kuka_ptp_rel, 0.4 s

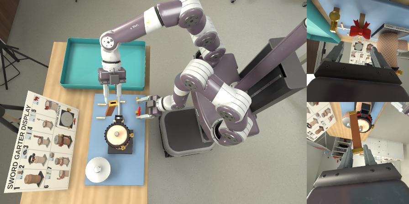R joints -7 33 -9 91 -131 -61 63, 531 14 1183, 13 68 -72, -96 -8 -26, 34. L joints -43 29 34 121 33 -57 2, 421 -11 930, 79 -13 -60, 16 99 0, 80. Torso joints 734. Base. Camera 464 315 1942, -11 -33 -94, -99 16 6

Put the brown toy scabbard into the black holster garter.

R: PTP_REL {A1 -1.33, A2 -1.12, A3 0.17, A4 1.03, A5 -0.35, A6 1.15, A7 16.20}
R: GRIP(24.0)
